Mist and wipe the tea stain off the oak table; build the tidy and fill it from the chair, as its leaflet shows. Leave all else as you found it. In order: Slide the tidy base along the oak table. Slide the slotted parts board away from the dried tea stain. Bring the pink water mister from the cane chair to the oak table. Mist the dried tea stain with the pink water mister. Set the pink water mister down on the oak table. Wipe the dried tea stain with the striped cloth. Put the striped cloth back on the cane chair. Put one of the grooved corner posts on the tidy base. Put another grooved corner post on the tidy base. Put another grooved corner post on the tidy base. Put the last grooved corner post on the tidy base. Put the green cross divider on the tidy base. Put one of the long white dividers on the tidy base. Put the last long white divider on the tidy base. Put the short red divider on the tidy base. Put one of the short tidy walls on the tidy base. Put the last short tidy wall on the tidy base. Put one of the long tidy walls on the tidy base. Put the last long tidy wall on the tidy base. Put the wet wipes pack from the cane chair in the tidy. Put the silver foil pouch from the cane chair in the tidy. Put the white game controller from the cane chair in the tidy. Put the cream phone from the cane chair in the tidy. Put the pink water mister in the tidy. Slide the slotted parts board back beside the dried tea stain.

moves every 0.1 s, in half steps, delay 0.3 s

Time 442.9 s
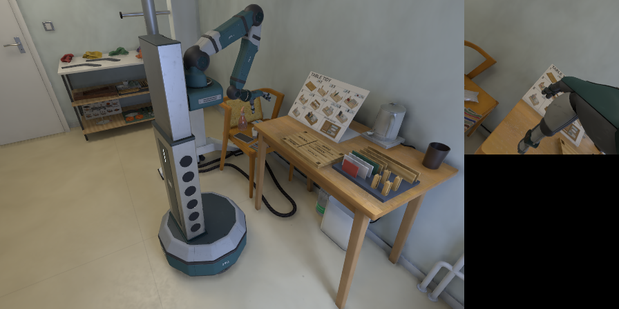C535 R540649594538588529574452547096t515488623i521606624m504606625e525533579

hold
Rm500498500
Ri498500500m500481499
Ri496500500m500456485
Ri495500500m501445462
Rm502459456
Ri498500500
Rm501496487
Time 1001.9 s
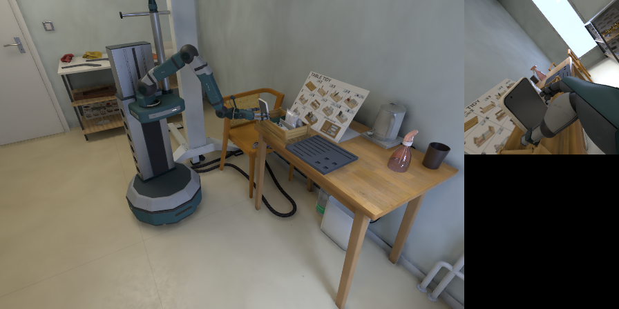C535 R541657586590506542542501409079t515500625i523592626m507595625e443577598

R456460481500506498500t500505500i500495500m500495500
Ri500496500m500495500
Rm500499500
Rt500511499i500495500m500495499
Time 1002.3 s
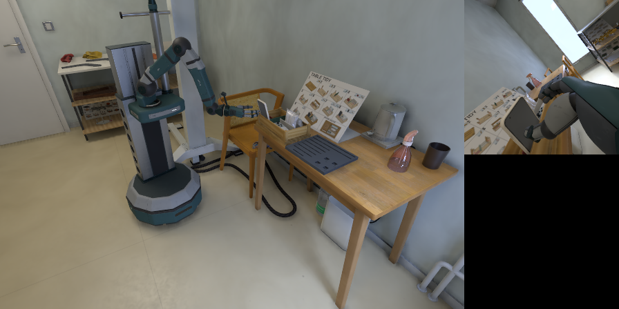C535 R526647578593506536536500407061t515510624i523586626m507586625e432566596

Rt500501500i500499500m500499500
Rt500507500i500496500m500495500 B503500500
Rt500495501i500501500m500501501 B509500501
Rm500501500 B517500501
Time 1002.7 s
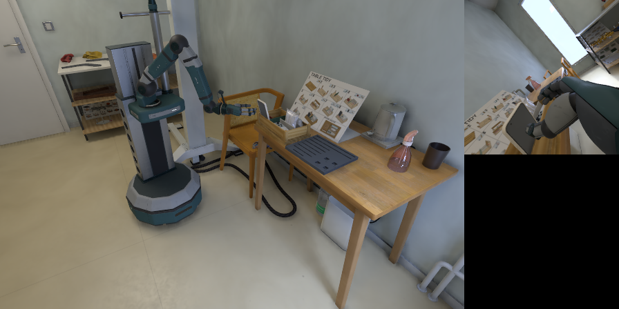C535 R526647578593506536536501407053t515514624i523583626m506582625e432566596

Rt500495500 B524500501
B531500501
B537500502
B543500503
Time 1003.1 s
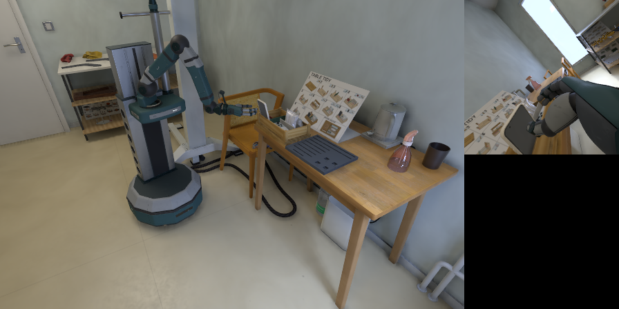C535 R528646576593506536536500407051t515515625i523581626m506580626e434566593

B549500504
B555500504
B559500504
B563500504
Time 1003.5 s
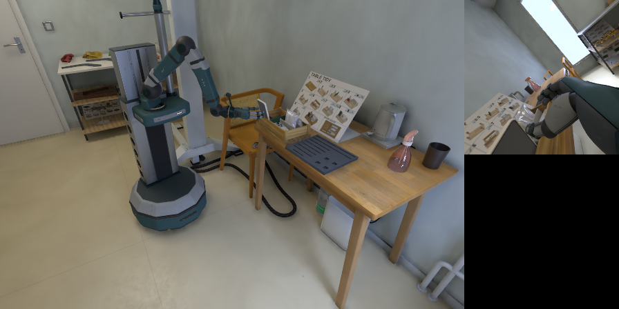C535 R538647565593506537537500407053t515513624i523581626m507581625e444566582

B567500505
B570500506
B573501506
B575501506
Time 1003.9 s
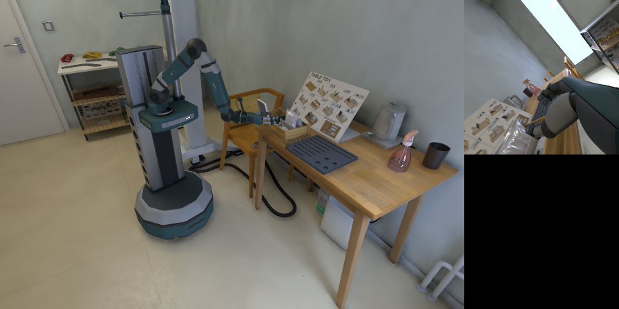C535 R554647549592506538538500407054t515513624i523581626m507581625e460566565

B576500504
B576500503
B575500505
B575501506
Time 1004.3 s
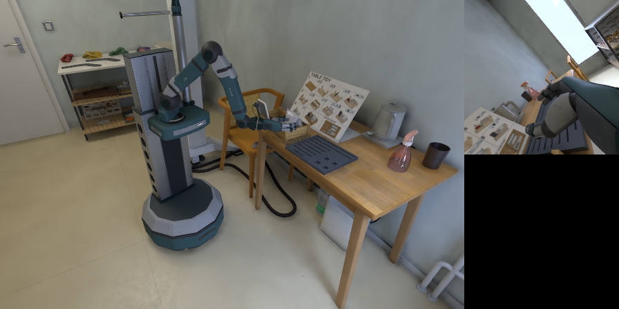C535 R575647529592506540540500408054t515513624i523581626m507581625e481566543

B573501506
B571500505
B568500503
B565500504
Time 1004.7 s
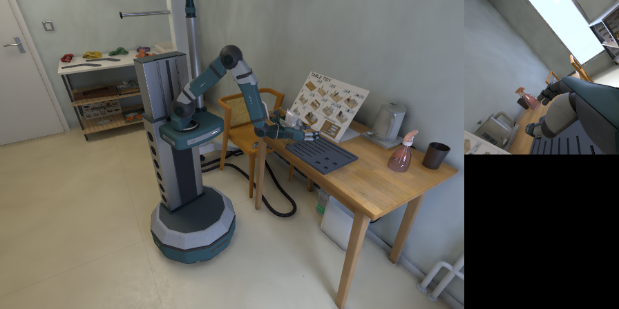C535 R597647508591506541541501409054t515513624i523581626m507581625e502566521

B561500505
B556500504
B550500504
B544500504
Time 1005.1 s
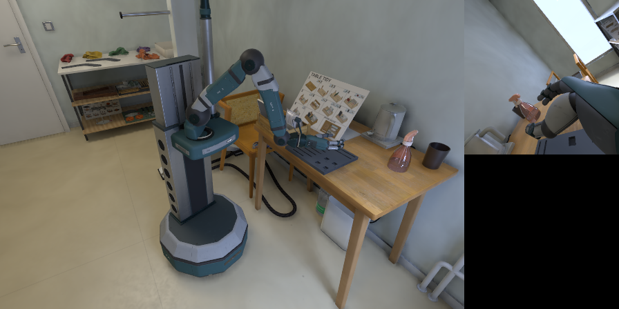C535 R617647489591506542542501409054t515513624i523581626m507581625e522566500

B539500503
B533500503
B526500502
B519500501
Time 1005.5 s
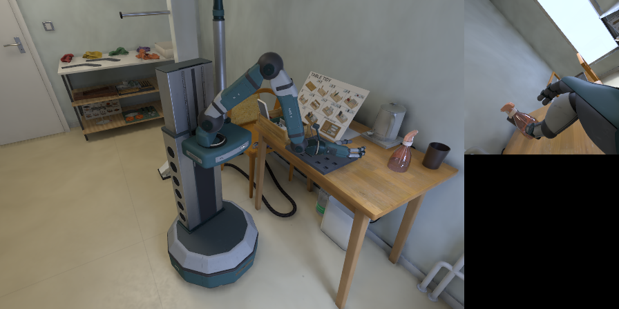C535 R632647475590506543543501410054t515513624i523581626m507581625e537566486

B512500500
hold
hold
hold
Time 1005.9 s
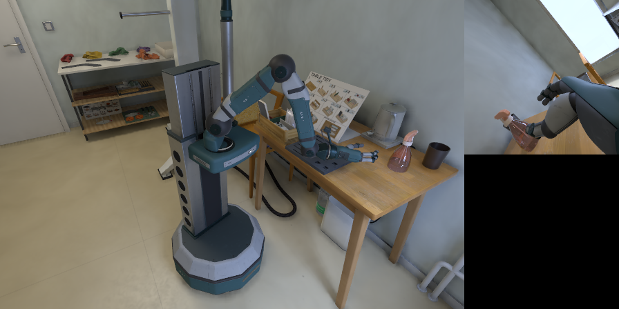C535 R640647467590506543543501410054t515513624i523581626m507581625e545566478

R526476506492498512500
R554450513484494524500
R564436519478492530500
R562438517478490530500
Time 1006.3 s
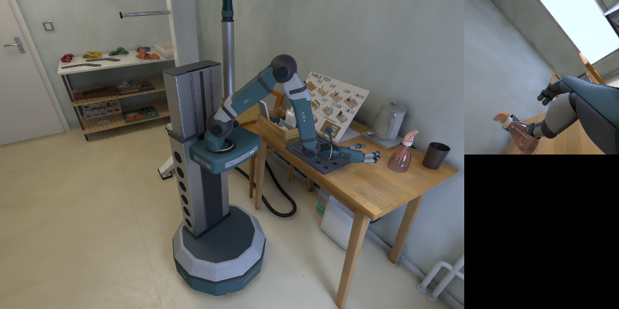C535 R641647467590506543543500410054t515513624i523581626m507581625e546566477

R564440517478490530500
R564444519478488530500
R568452521478486532500
R570462521476484532500
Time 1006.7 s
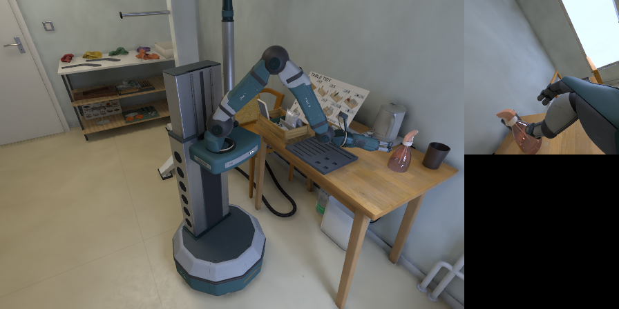C535 R655635471583531546549497413054t515513624i523581626m506581625e537557481

R572474523476482532500
R572482525478482532500
R572490525478480532500
R570494525478480528500
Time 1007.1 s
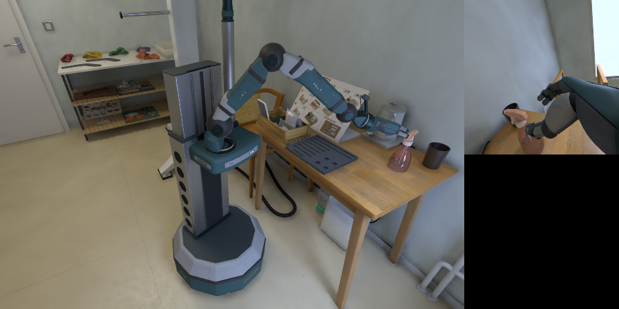C535 R667627475571553547557496418054t515513624i523581626m506581625e537558482

R562496523482482524500
R552496519486484520500
R530498512492490512500
R510500504496496504500
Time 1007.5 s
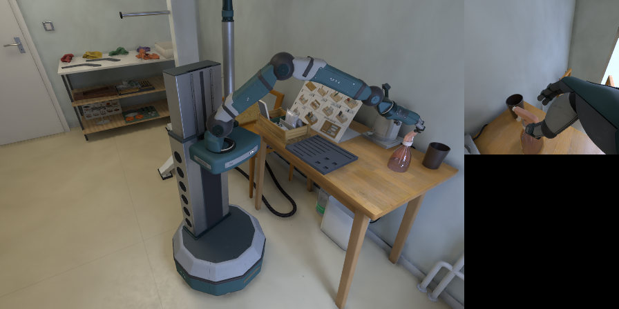C535 R681626480549574545569498428054t515513624i523581626m506581625e548567483

hold
hold
hold
R500498500
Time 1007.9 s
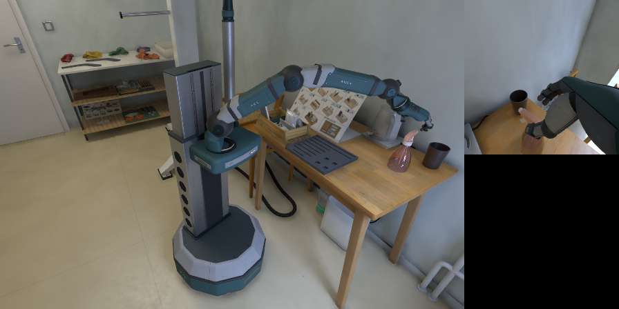C535 R688626483538582543575500434054t515513624i523581626m506581625e556577484

R500496500
hold
R500498500
hold
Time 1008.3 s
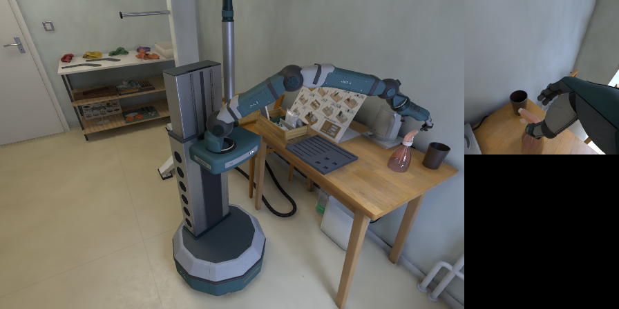C535 R687626483538582543575500434054t515513624i523581626m506581625e556577484

hold
R508526502
R514552504
R512566504
R504560502500500500500
R500556500
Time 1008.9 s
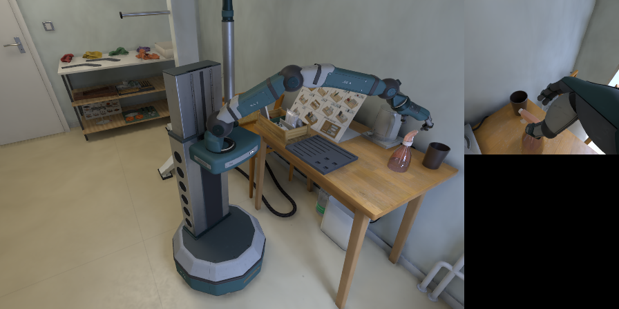C535 R688627483538582543575500434054t515513624i523581626m506581625e557577484

R500552500
R500542500
R498530500
R498516500
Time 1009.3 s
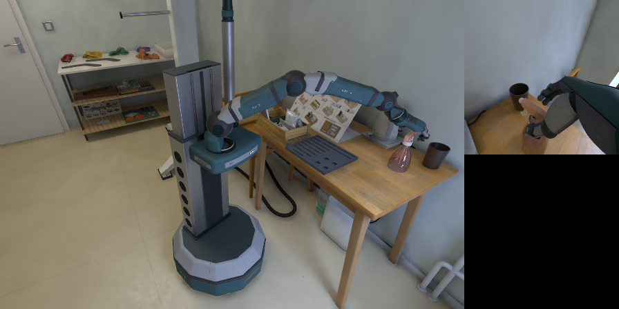C535 R690640484538582543575500434054t515513624i523581626m506581625e560582484

hold
hold
Rt500506500i500495500m500495500
hold
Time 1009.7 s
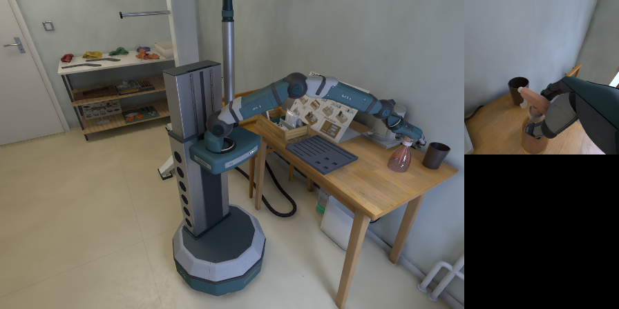C535 R690647484538582543575500434054t515513624i523581626m506581625e561584484

Ri500495500m500495500
Rt500504500i500495500m500495500
Rt500504500i500495500m500495500
Rt500504500i500495500m500495500
Rt500504500i500494500m500495500
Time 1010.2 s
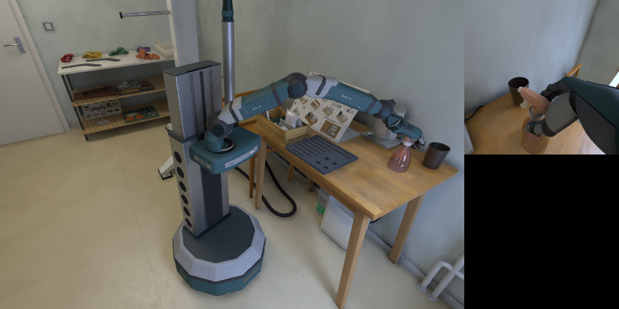C535 R690646484538582543575500434044t515518624i523577626m506576625e561584484

Rt500504500i500494500m500495500
Rt500504500i500494500m500495500
Rt500501500i501500500m500495500
R500500500t500503499i500497499m500499499
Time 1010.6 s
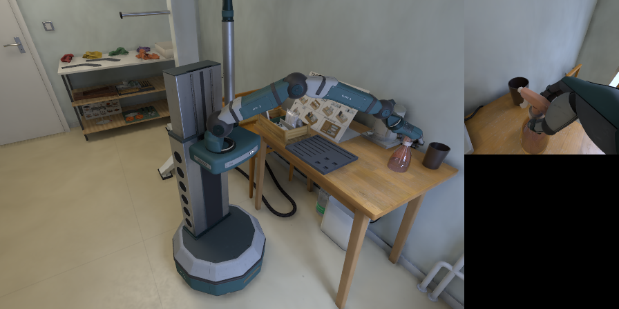C535 R690646484538582543575500434033t515522624i523570626m506570625e561584484

Rt500511497i499494498m500496498
Rt501516496i499492498m500495498
Rt501514497i499492498
Rm500494498
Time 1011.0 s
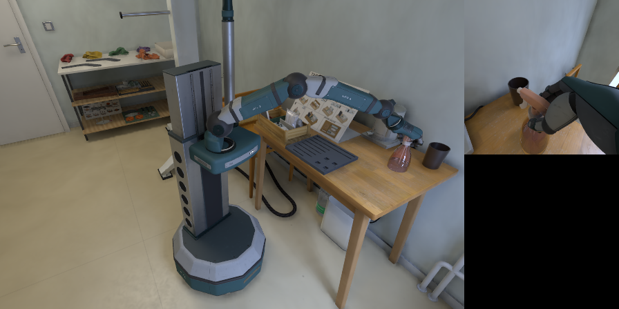C535 R690646484538582543575500434029t515523624i524568626m506567625e561584484

hold
hold
R500476500
R500448500
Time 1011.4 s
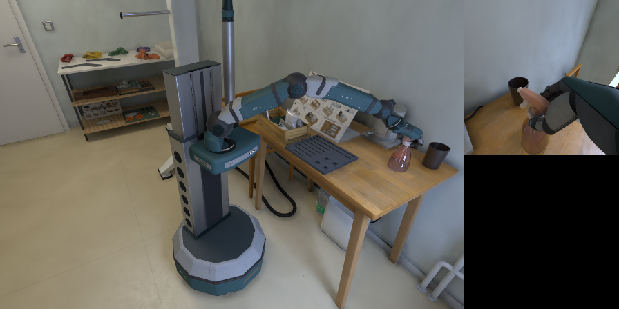C535 R690647484538582543575500434027t515525624i524567625m507567625e561584484

R500416500t502514497i499492498m499494498
R498406498
R498432498t503516496i499491498m499493498
R498472500t503518495i499490497m500492497
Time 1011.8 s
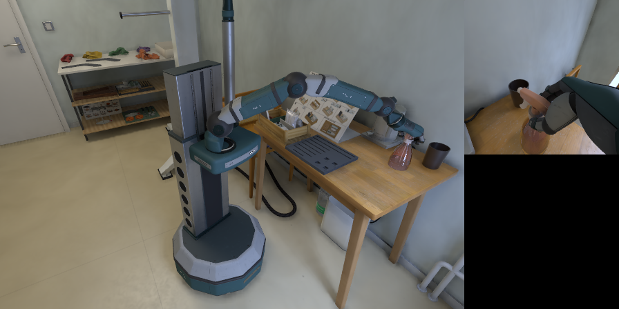C535 R690640484538582543575500434027t515525624i524567625m507566625e559581484

Rt503519495i498489497
hold
hold
hold
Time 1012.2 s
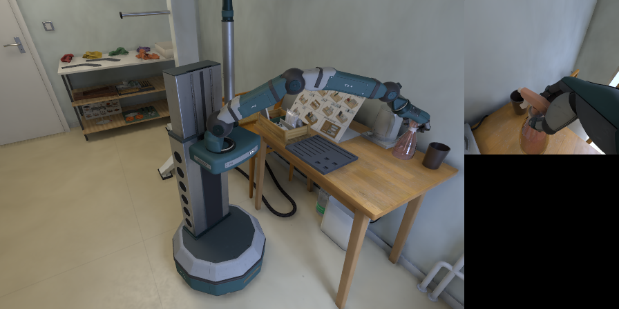C535 R689629483538582543575500434027t516525624i524567625m506566625e558580484

R500500500
hold
hold
hold
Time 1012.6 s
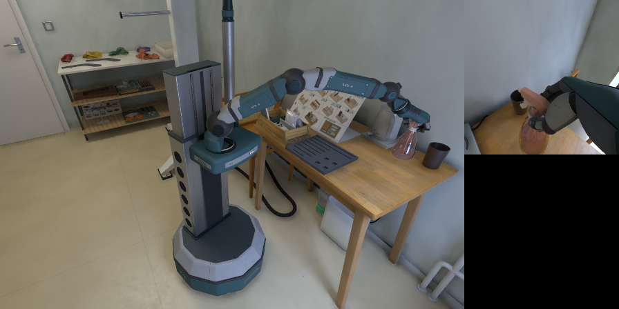C535 R690629484538582543575500434026t516525624i523567625m506566625e558580484

hold
hold
hold
hold
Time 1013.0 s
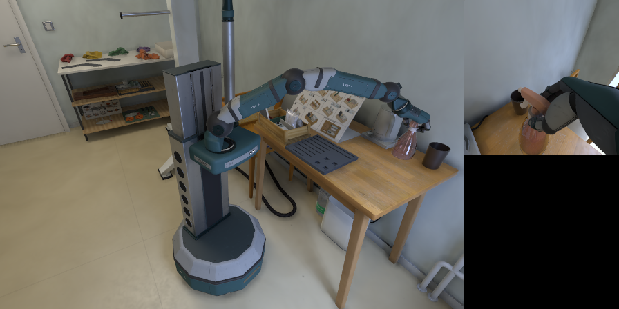C535 R690629484538582543575500434026t516525624i523567625m506566625e558580484

hold
hold
R494496504
R468480524500496500500
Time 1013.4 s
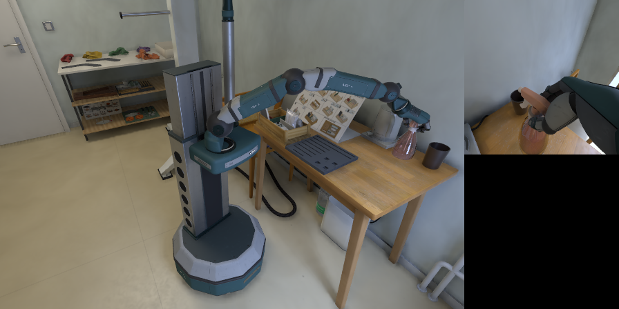C535 R690629484538582543575500434026t516525624i523567625m506566625e558580484

R439462549500494500500
R423450561500492500500
R423452563500490500500
R425454563500490502500
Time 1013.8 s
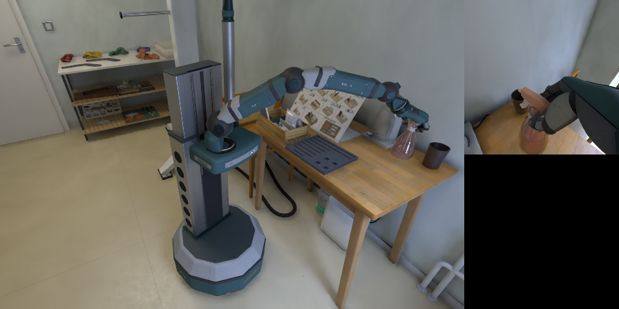C535 R686627487537582544576500435026t516525624i523567625m506566625e553572486

R423452565500490502500
R421452565500488502500
R423454567500488502500
R423452567500488500500
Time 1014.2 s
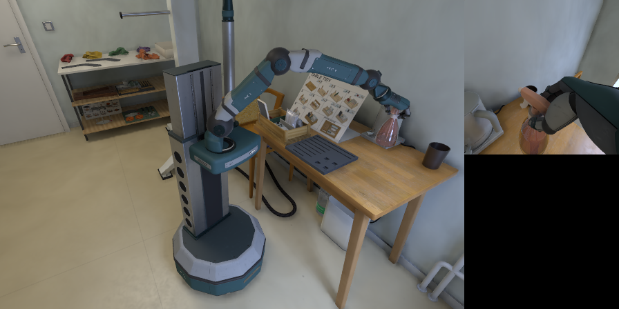C535 R672619498535582546580500439026t516525624i523567625m506566625e542561489

R423452567500488500500
R425454569500486502500
R427460573500486502500
R427466579500484502500t501519494
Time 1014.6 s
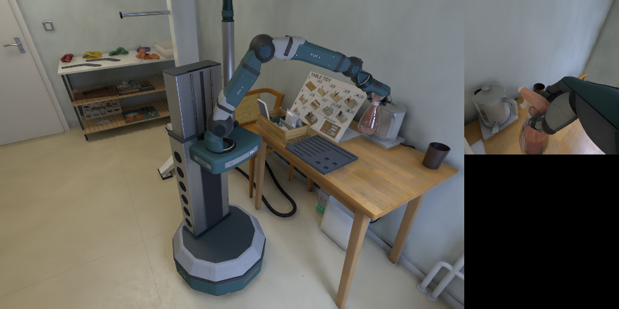C535 R655609511532582548584499446026t516525624i523567625m506566625e527551492

R429472583500482502500
R435478589500482502500
R439486593500480500500
R439492595500480500500
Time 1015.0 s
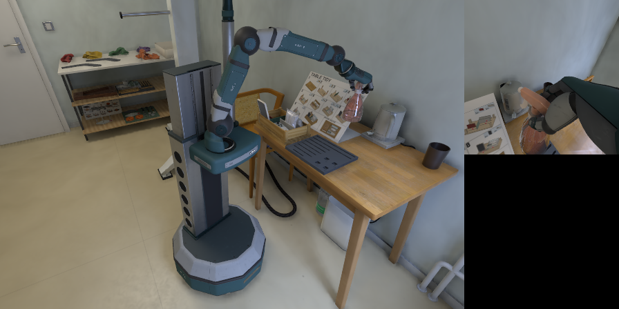C535 R640601525527582551589500454026t516525624i523567625m506566625e513545493

R439498597500480502500
R437498597500478502500
R435498595500478500500
R429498589502478500500
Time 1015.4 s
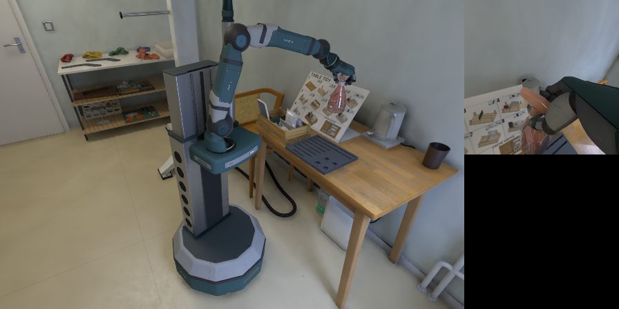C535 R627598543520582554594499467026t515525624i523567625m506566625e505543495

R427498587502480500500
R425498585500478502500
R421498583500478502500
R417498579500478500500
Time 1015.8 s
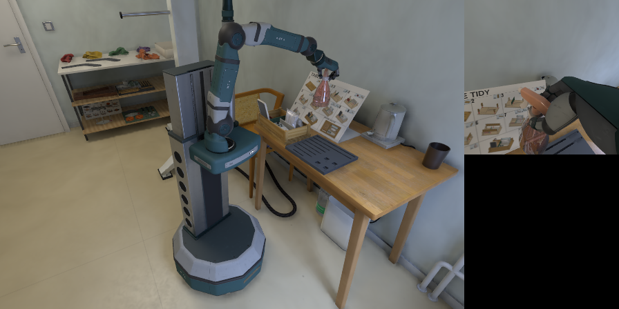C535 R611598563510582556599500483026t515525624i523567625m506566625e499542495

R413498575502478500500
R411496571500478500500
R409498567500478500500
R407500565500478500500
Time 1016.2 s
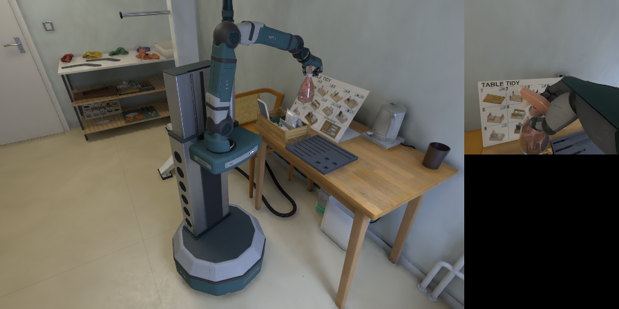C535 R597598577502582557600500496026t515525624i523567625m506566625e496541495

R409510561500478502500
R423538551500482502500
R442570539500486500500
R466592522
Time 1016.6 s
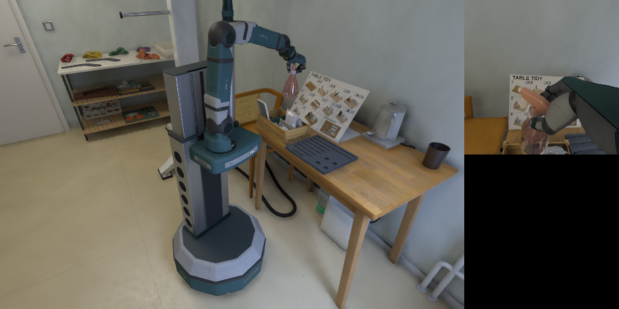C535 R579598590494582557599500512026t515525624i523567625m506566625e491541493

R486596510
R494564502
R498524500500500500500
hold
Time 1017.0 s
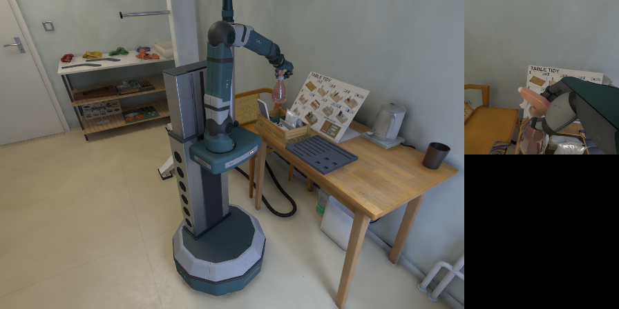C535 R567611597488582556598500522026t515525624i523567625m506566625e492541495

hold
Rt503519495i499489497
hold
hold
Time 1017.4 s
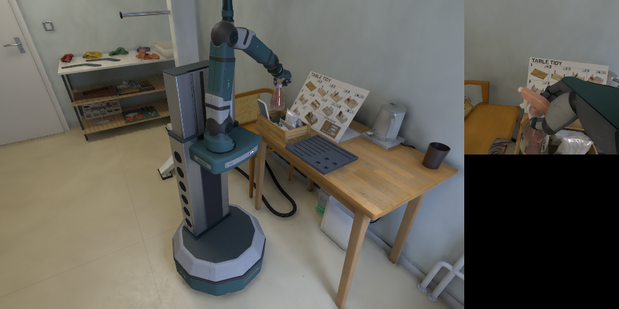C535 R566620598487582556597500522026t515525624i523567625m506566625e494541498

hold
hold
hold
hold
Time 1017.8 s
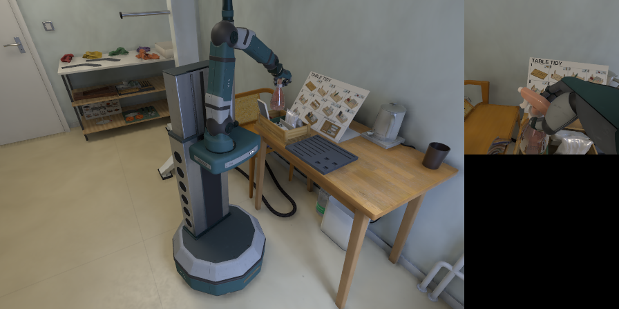C535 R566619598487582556597500522026t515525624i524567625m506566625e494541498

hold
hold
hold
hold
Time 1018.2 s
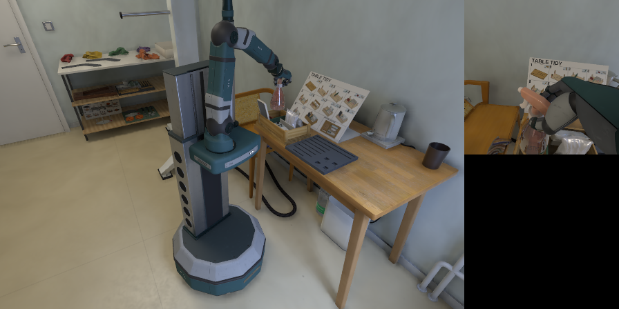C535 R566619598487582556597500522026t515525624i524567625m506566625e494541498

R496522500502500498500
R494546500504498496500
R496548498
R498536498
